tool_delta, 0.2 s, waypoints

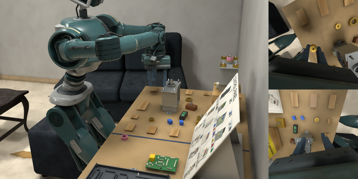R 91 478 1285, 1 100 0, -100 1 1, 53. L 78 534 1517, -1 100 1, 62 1 -78, 24. Base. Camera 649, -1 37 93, 100 3 0

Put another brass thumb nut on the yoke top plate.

R527522533500500490497 L502529475500501483477 B500500500
